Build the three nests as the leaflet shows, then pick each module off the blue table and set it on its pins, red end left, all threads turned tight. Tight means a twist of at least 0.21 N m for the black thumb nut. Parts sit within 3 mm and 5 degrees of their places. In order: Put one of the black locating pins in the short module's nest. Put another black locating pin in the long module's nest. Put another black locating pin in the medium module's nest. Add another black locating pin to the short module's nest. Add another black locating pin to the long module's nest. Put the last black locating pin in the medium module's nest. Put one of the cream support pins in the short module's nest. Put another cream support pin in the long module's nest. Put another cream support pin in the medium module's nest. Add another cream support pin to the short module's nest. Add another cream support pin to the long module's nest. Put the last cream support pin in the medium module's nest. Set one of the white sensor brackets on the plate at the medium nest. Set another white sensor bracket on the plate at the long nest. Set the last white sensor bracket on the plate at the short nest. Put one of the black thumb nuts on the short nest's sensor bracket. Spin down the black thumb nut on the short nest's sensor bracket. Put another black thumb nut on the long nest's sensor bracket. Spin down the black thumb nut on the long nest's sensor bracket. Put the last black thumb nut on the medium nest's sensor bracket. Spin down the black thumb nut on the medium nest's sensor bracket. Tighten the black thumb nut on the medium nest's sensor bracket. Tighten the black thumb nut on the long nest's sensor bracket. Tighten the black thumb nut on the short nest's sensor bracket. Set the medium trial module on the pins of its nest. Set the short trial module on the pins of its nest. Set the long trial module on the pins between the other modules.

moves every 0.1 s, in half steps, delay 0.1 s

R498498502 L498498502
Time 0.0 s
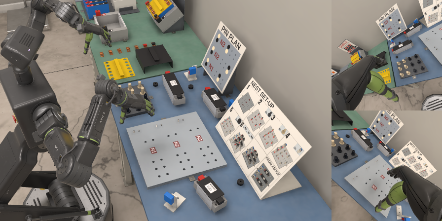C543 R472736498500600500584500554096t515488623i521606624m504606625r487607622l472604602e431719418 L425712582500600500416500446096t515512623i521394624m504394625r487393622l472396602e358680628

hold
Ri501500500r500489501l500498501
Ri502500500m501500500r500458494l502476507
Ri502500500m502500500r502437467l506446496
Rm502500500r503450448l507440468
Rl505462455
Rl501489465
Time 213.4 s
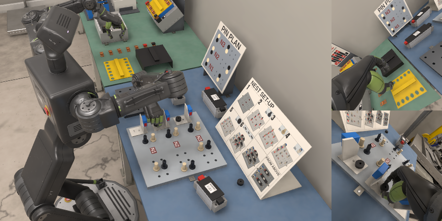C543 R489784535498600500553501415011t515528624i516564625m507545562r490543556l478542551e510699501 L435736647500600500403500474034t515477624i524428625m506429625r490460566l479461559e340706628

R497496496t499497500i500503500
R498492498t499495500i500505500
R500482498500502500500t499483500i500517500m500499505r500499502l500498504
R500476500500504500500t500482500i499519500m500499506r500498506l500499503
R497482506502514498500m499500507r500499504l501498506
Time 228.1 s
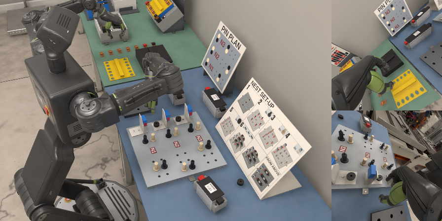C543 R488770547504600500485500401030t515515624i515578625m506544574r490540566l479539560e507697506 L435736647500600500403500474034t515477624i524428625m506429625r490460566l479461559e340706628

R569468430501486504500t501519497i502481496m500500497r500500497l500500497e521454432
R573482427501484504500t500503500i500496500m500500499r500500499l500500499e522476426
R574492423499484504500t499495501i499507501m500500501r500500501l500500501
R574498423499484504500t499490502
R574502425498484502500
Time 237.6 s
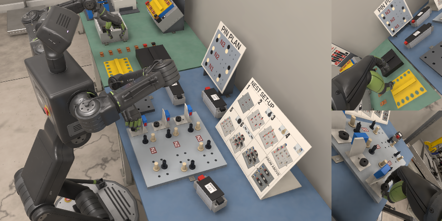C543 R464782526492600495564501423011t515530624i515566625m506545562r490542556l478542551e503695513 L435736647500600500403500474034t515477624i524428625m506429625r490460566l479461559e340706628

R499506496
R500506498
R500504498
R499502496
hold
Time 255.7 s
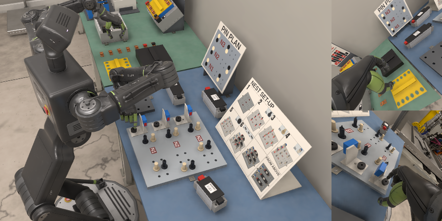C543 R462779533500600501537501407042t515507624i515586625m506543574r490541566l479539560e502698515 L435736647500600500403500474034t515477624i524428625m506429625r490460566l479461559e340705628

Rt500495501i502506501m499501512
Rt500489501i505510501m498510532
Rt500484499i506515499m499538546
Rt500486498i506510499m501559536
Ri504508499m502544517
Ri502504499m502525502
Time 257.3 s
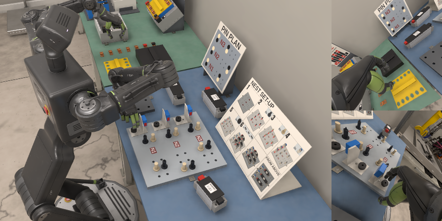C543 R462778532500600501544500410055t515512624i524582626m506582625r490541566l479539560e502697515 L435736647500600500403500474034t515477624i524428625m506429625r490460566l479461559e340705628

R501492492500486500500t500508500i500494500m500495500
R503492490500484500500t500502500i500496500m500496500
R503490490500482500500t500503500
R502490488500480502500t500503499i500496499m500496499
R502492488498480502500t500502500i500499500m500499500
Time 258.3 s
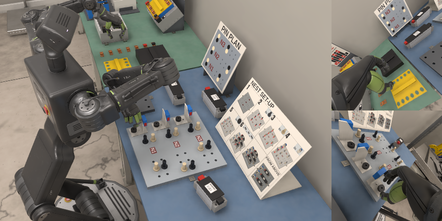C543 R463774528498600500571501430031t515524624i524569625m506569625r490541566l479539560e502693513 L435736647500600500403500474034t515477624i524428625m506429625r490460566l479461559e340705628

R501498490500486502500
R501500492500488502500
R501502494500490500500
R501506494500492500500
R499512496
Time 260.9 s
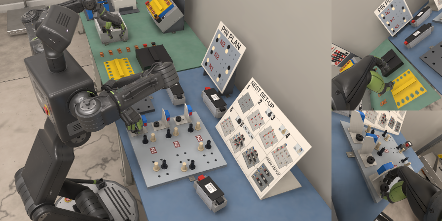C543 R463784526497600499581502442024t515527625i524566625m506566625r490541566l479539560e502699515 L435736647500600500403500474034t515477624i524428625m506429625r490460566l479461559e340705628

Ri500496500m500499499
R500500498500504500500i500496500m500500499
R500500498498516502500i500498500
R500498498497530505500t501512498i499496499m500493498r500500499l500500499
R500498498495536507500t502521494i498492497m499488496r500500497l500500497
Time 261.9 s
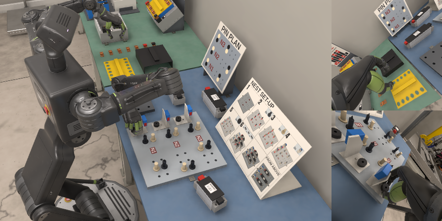C543 R464784526490599496552502415018t512529624i524561625m506563625r490541561l479540556e506703509 L435736647500600500403500474034t515477624i524428625m506429625r490460566l479461559e340705628

R497498496497538505500i497487495l500500498
R497498494499538506500t508529488r500501497l500500498
R497500494501538506500t509529488l500501498
R495500495501538504500
R495500495500538500500t511530488m498483492r499501499l500501499
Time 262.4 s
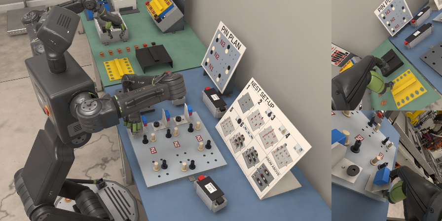C543 R464784526485599498520501402018t511529623i524560624m507564625r491541557l479541553e510704503 L435736647500600500403500474034t515477624i524428625m506429625r490460566l479461559e340706628

R493500495500538500500
R493500495500540500500
R495500497500538500500t514530488i497486495r500501499l500500499
R497500496500524500500
hold
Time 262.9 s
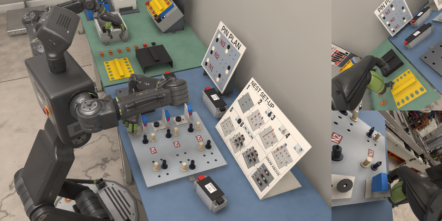C543 R463784526486599502485500401017t509530623i524561624m506562625r490542556l478542552e512705497 L435736647500600500403500474034t515477624i524428625m506429625r490460566l479461559e340706628

hold
R500498498t512523492i497489496m500489495
Rt504508499i499496499m500496499
Rt500499500i500501500m500501500
R500498498501500504500t500497500i500503500m500503500
R500498498501494504500t501495500i500505500m500505500
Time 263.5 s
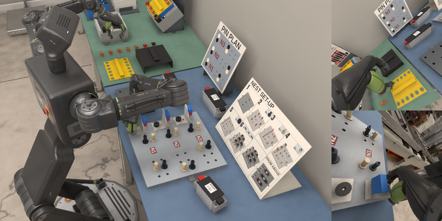C543 R463784526487599503482500402020t508528624i525562625m506564625r490543556l478541551e512705497 L435736647500600500403500474034t515477624i524428625m506429625r490460566l479461559e340706628

R502500498500484502500t504495500i500507500m500506500r500498504l500499504
R502500500500466502500t506496500i499506500r500499504l500499503
R502500500500450502500t507497500r500498507l501498506
R500498500500438498500t506498501i499501501l500500503
R498498498501430494500t504499501r500499505l500500503
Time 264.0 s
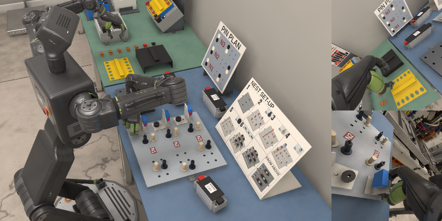C543 R464785526485599499512501401033t515522624i524570625m506570625r490540562l478539556e511705501 L435736647500600500403500474034t515477624i524428625m506429625r490460566l479461559e340706628

R498498498503426492500t500501500r500500502l500500502e472480548
R498498498505428491500t498502500r500500502
R498498498509426489500
R497498496511430488500l501500501
R497498496507458493500t499501500
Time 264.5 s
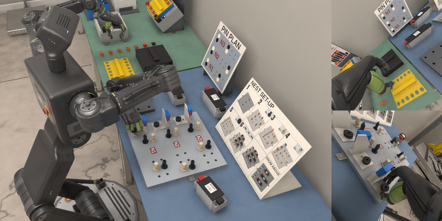C543 R463785526495600498574502432032t516523624i524570626m506570625r490540566l478540559e504701512 L435736647500600500403500474034t515477624i524428625m506429625r490460566l479461559e340706628

R500498498502488498500
hold
hold
R499496496t500505500i500494499m500496500
R497496496i500494500
Ri500494500m500496500
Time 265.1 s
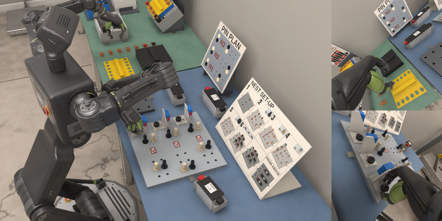C543 R463784526497600499581502442029t515525624i524568626m506569625r490540566l479540559e502699515 L435736647500600500403500474034t515477624i524428625m506429625r490460566l479461559e340706628

R500500498t500499500i500495500m501496500
Ri499500500m501496500
R500500498500504500500m500495500
R500500498498516502500t501512497i499493498m499496498r500500499
R500500498497530505500t502522494i499487496m499492496r500500497l500500497
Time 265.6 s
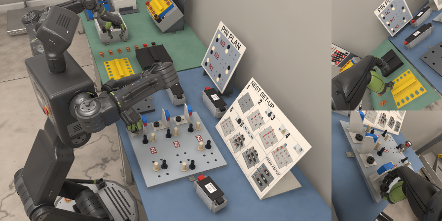C543 R463784526497600499580502440024t515525624i524564626m507564626r490540566l479540559e502699515 L435736647500600500403500474034t515477624i524428625m506429625r490460566l479461559e340706628

R500500498495536507500t503524493i498487496m500491496
R500500498495536507500m500491496r500500497
R499500496497538505500m500490496r500500497l501501498
R499500496497538505500t507525491i498487495m499488494l501501498
R497500494497538506500t508529489i498486495m499486494r500500497l500501498
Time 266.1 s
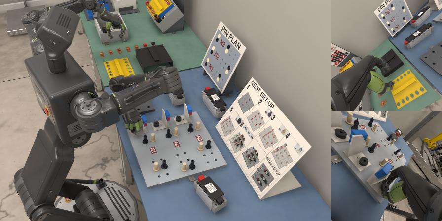C543 R464785526492600496557501418019t511528624i524561625m507564625r490540562l479540556e505702511 L435736647500600500403500474034t515477624i524428625m506429625r490460566l479461559e340706628

R497500494499538506500t509531488i497485495m499484493r500500497l500500498
R495498495499538506500t510531488i497486495l500500498
R495498495499538506500t512531487r500501498l500501498e513502478
R493500493499538506500t514531487i497488495m497483492l500501498 Le502500500
R493500495499538504500
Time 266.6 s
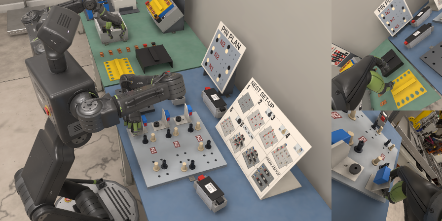C543 R464784526486599497526501403017t509529624i525558625m508564625r490540558l479541552e509704504 L435736647500600500403500474034t515477624i524428625m506429625r490460566l479461559e340706628

R491498493500538502500t515531487r499501499
R491500493502538500500
R493500493500540500500
R493500495500538502500t516530488i495487495r500501499
R493500495500524502500t518530488
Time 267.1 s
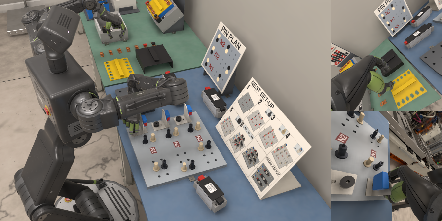C543 R464784526487599502492501400015t508531623i526558624m505564625r490541557l478542551e512705498 L435736647500600500403500474034t515477624i524428625m506429625r490460566l479461559e340706628

R493500495
R493500495499506506500t519531487i496486494r500501499
hold
Rt513524492i497489496m500488495r500501500
Rt505508498i498497499m500496498r500499500
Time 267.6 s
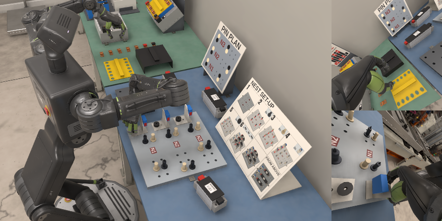C543 R464784526489599503483501402015t508530623i526558625m505563625r490543556l478542551e512705497 L435736647500600500403500474034t515477624i524428625m506429625r490460566l479461559e340706628

R495498495t500499500i499501500m500501500
Rt500497500i500504500m500503500
R494498497501502506500t501495500i499506500m500505500
R498500498501494504500t505494500i500509500m500506500r500499502l500498504
R502502498501484504500t507495501i498509500m501503500r500499506l500499503
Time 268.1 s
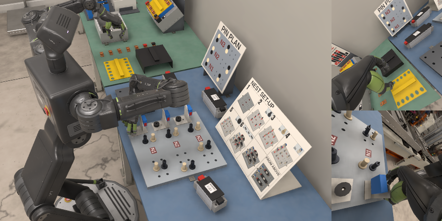C543 R463784526486599503482501402025t508526623i526564625m505568625r490542556l478542551e513706496 L435736647500600500403500474034t515477624i524428625m506429625r490460566l479461559e340706628

R502502498500468502500t506498501i498505500r500499505l501498506
R502500500500450502500t505500501l501499504e483492537
R500498502500438500500r500501504l501499504
R498496500501430496500l500500502
R498496498503426492500t500501500i500499501m500500501r500500502l500500502
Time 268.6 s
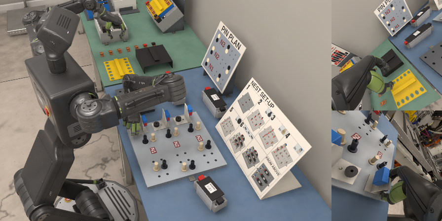C543 R463785526485599498525501403032t516523624i524571625m506570625r490541563l479539558e510705503 L435736647500600500403500474034t515477624i524428625m506429625r490460566l479461559e340707628

R497498496505424489500t499501500r500500502
R497498496508426487500r500499501
R498498498511434488500r500499501
R498498498507458493500
hold
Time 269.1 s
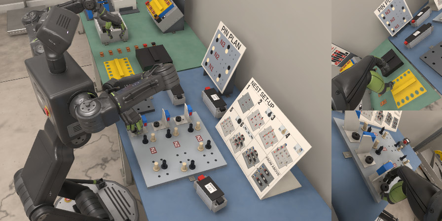C543 R463785526497600499579502439031t515524624i524570626m506570626r490540566l479539560e503700514 L435736647500600500403500474034t515477624i524428625m506429625r490460566l479461559e340707628

R502498498500498500500
hold
hold
R497498496t500505500i500493500m500494500
hold
Rt500505500i500493500m500494500
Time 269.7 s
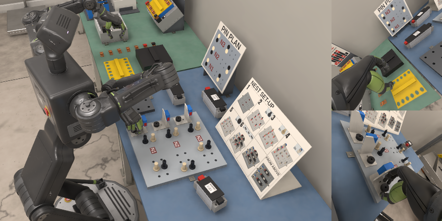C543 R463784526497600499581502441028t515525625i524568626m506568626r490540566l479539560e502700515 L435736647500600500403500474034t515477624i524428625m506429625r490460566l479461559e340707628

Rt500502500i500498499m500499499
R498500498t501512497i499492498m500494497r500500499l500500499
R498500498500504500500t502524492i498487496m500488495r500500497l501500497
R500500498498516502500t503532487i497482494m499484493
R500500498497530505500t503530487m499484493r500500497l501500497
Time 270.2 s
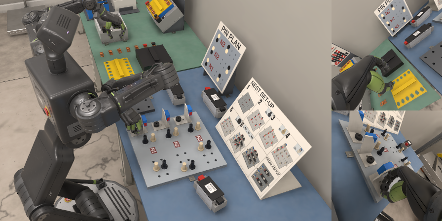C543 R463785526497600499579502439019t515530624i525563626m506564625r490540564l479539558e502700515 L435736647500600500403500474034t515477624i524428625m506429625r490460566l479461559e340707628

R499500496495536505500t504531487i496482493m499483493r500500497l501500497
R499500494495538507500r500500497e510504486
R499500494495538507500t508530488r500500497l500500498
R497500492495538507500t510531487r500500497l500500498
R495500493497538506500
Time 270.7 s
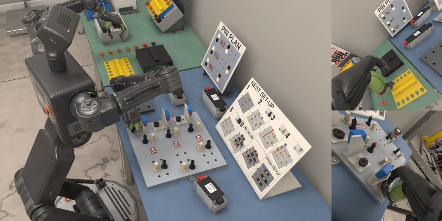C543 R464785526491600496555501416017t509530624i524561625m506564625r491540559l479539554e505701511 L435736647500600500403500474034t515477624i524428625m506429625r490460566l479461559e340706628

R495500493499538506500t513532487r500501498l500501498
R495500495499538506500
R495500495499538506500t516532487
R495498495499540506500t518532486r499501499l500501499
R495498495501540504500
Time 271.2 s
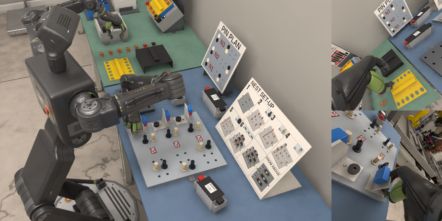C543 R464785526486599497523501403016t506530623i524560625m506563625r491540557l479540552e509704505 L435736647500600500403500474034t515477624i524428625m506429625r490460566l479461559e340706628

R495500495500540502500t520532486r499502499
R493500495500540500500
R495498497500540500500t521533486l500501500
R497498496500538500500
R499500496502526500500t522532486i495482493m500487494
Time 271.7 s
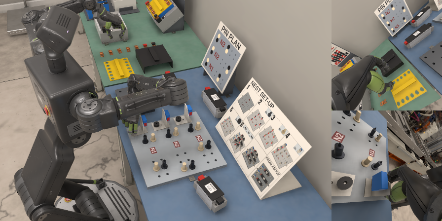C543 R463785526486599501489500401015t506531623i525561625m506560625r490542556l478542551e512706499 L435736647500600500403500474034t515477624i524428625m506429625r490460566l479461559e340706628

Rt524532485
Ri495480492m499489494
hold
Rt513524491i498484494m500495497
R509498495500502500500t505508498i499494498m501499500
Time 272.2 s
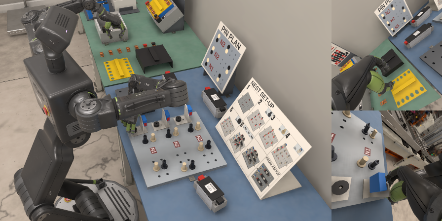C543 R462785526486599503482500402012t511532623i523563626m505555622r490542556l478542551e512706497 L434736647501600500403500474034t515477624i524428625m506429625r490460566l479461559e340706628

R509496495t499498500i500501500m501503501
Rt500497500i499503500m501504501
Rt501495500i499505500m500506501
Rt505493501i500507500m500511501r500500503l501498502
Rt507495501i500504500m500511501r500499504l500499503
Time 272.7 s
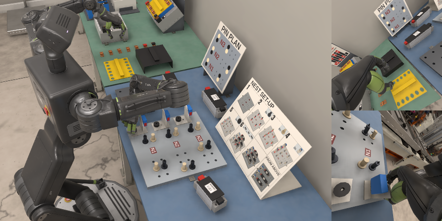C543 R463784526485599503481500402023t508526623i523567626m506562624r490542556l478542551e513706496 L435736647500600500403500474034t515477624i524428625m506429625r490460566l479461559e340706628

Rt508496501m500507501r500498507l501498506
R502496498t507498501m500501501r500500504l500500504
R502482498t505499500r500500503l500500502
R504460499i501500500r500500502l500500502
R506434501500496500500t501500500r500500502
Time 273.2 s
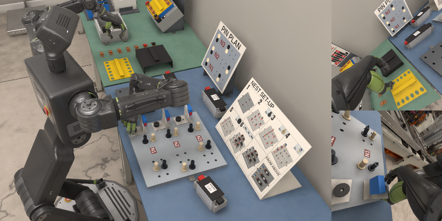C543 R463782525486599503481500402033t518522625i523570626m506570625r490541563l478540557e513705496 L435736647500600500403500474034t515477624i524428625m506429625r490460566l479461559e340706628

R510416503500486500500r500500502
R523422505500468498500t497502500l501500501
R536440511499452496500r500499501
R547462516501442494500e479446523
R551482519501436492500l500499501e472430528
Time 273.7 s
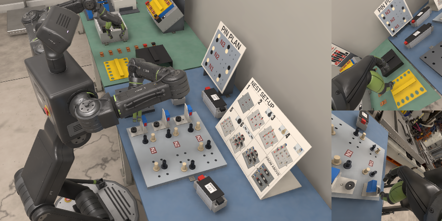C543 R470764528488599500509501400032t516523624i524570626m506570626r490541566l479540559e512694495 L435736647500600500403500474034t515477624i524428625m506429625r490460566l479461559e340706628

R551500517503434492500e473444524
R553510517503432494500e486474512
R553522515503432494500e498498502
R550532513505436493500e504508497
R538548511505450495500e506522501
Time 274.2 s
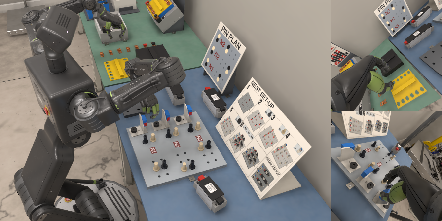C543 R484767533495600498566502425031t516524624i524570626m506570626r490540566l479539560e507683499 L435736647500600500403500474034t515477624i524428625m506429625r490460566l479461559e340706628

R525558507503466495500e505530509
R512554502502482498500
R502542500e507540507
R497524496
hold
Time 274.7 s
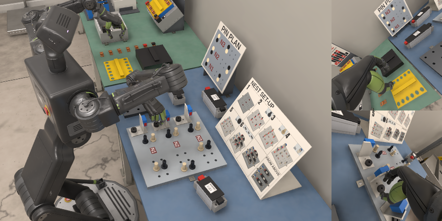C543 R489780535497600499581502441031t516524624i524570626m506570626r490540566l479539560e509691500 L435736647500600500403500474034t515477624i524428625m506429625r490460566l479461559e340706628

hold
hold
R500508498
R500518498500500498500
R500522498
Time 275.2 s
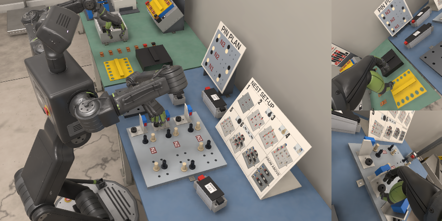C543 R489781535497600499581502441031t516524624i524570626m506570626r490540566l479539560e509692500 L435736647500600500403500474034t515477624i524428625m506429625r490460566l479461559e340706628

R500520498
R500512498
hold
hold
R500498498502498502500t499505500i500493500m500495500
hold
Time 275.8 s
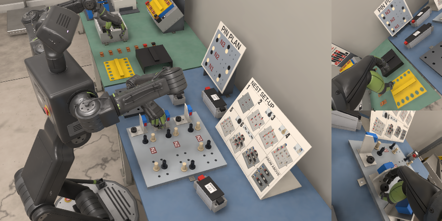C543 R489785535498600499581501441031t516524624i524570626m506570626r490540566l479539560e509695502 L435736647500600500403500474034t515477624i524428625m506429625r490460566l479461559e340706628

Rt500505500i500493500m500494500
Rt501500500i500493500m500494500
Rt501505499i499495499m500497499
R500500498500502500500t502518494i498491496m500492496r500500498l500501498
R500500498496514503500t503530489i497487494m499488493r500500497l501500497
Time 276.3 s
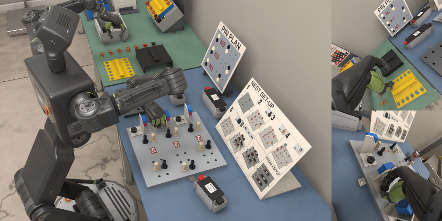C543 R489785535497600500581502442021t515526625i524562626m506564626r490540566l479539560e510695501 L435736647500600500403500474034t515477624i524428625m506429625r490460566l479461559e340706628

R500498498495530505500t503533487i497485494m499486493r500500497l501501497
R499498496495536505500t504532487i497484494m499485493r500500497l501501497
R499498496495536505500r500500497
R499498494495538507500r500500497l500500498
R499498494497538506500t507531487r500500497l500500498
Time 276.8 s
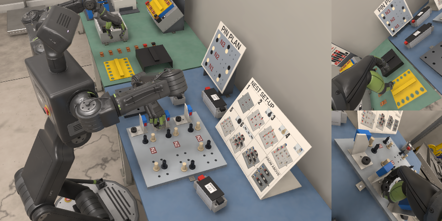C543 R489785536493600496564502423017t512530624i524561625m505563625r490540561l479540555e510698502 L435736648500600500403500474034t515477624i524428625m506429625r490460566l479461559e340706628

R499498494497538505500
R497498492497538505500t509531487r500501497l500501498
R497498492499538506500
R497498492499538506500
R497498492499538504500r500501499l500501499
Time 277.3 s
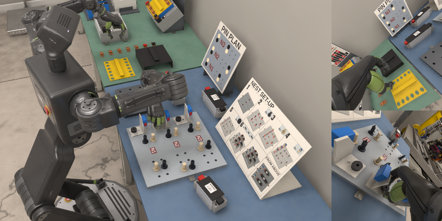C543 R490785536487599497534501406017t511530624i524561625m505563625r490541557l478541552e511701500 L435736647500600500403500474034t515477624i524428625m506429625r490460566l479461559e340706628

R497498492501538504500
R495498493500538502500
R495498493500538500500t511531487r500501499l500500499
R493498493500538500500
R493498495500538500500t515531487
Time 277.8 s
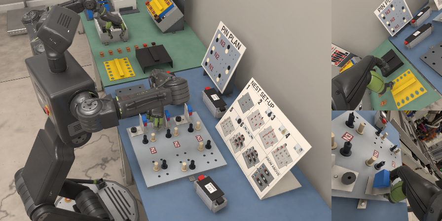C543 R490785535486599501500501400017t509530623i525560625m505563625r490542556l478542551e513704496 L435736647500600500403500474034t515477624i524428625m506429625r490460566l479461559e340706628

R495498495500524502500
hold
Rt516532486i496484494m500488494
hold
Rt513524492i497488496m500491496
R499498496500504502500t504509498i499496499m500497499
